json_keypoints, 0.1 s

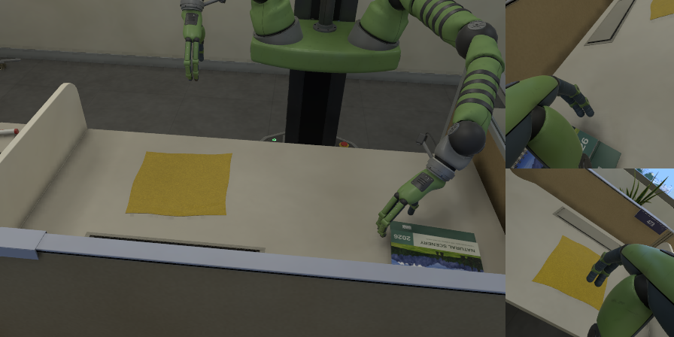R 467 -385 226, 0 0 -100, 100 1 0, 104, tips 15 -19 143, 23 100 144, 6 100 144. L 837 176 37, -7 -9 -99, -69 73 -2, 96, tips 15 13 145, 23 -93 144, 6 -103 144. Camera 1658 -110 836, -77 -7 -63, -10 99 1
{"right": {"points": [467.9, -385.0, 346.5, 405.6, -385.1, 226.8, 529.1, -384.3, 226.1], "thumb": [15.2, -18.6, 143.1], "index": [23.1, 99.7, 143.8], "middle": [6.1, 100.2, 143.7]}, "left": {"points": [845.5, 186.8, 156.3, 797.4, 218.1, 36.0, 877.1, 133.5, 38.3], "thumb": [14.9, 13.4, 144.6], "index": [23.0, -93.1, 143.8], "middle": [6.0, -102.7, 143.6]}}

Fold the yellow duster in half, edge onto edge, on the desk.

{"right": {"points": [493.7, -395.3, 326.8, 441.2, -395.7, 207.1, 544.9, -394.5, 206.5], "thumb": [15.3, -8.2, 143.7], "index": [23.1, 87.8, 143.8], "middle": [6.1, 88.3, 143.7]}, "left": {"points": [835.4, 146.3, 187.1, 787.7, 171.1, 67.6, 866.8, 101.4, 68.0], "thumb": [14.9, 6.9, 143.5], "index": [23.0, -81.2, 143.8], "middle": [5.8, -103.7, 143.7]}}
